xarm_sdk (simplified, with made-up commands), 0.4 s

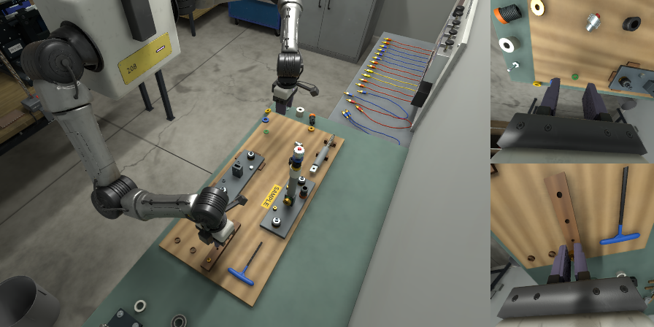R 490 -265 88, 0 0 -100, 100 -8 0, 10. L 432 270 160, 0 0 -100, -1 -100 0, 40. Base. Camera 754 -534 865, -33 54 -77, 86 51 -1
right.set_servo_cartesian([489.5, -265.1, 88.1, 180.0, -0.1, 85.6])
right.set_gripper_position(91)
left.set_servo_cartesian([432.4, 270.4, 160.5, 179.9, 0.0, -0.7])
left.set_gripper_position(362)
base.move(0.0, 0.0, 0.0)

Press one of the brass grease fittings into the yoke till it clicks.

right.set_servo_cartesian([464.7, -204.0, 139.2, 180.1, 0.4, 69.9])
right.set_gripper_position(0)
left.set_servo_cartesian([432.6, 270.2, 160.7, 179.9, 0.0, -0.7])
base.move(-0.1, -0.1, 0.0)
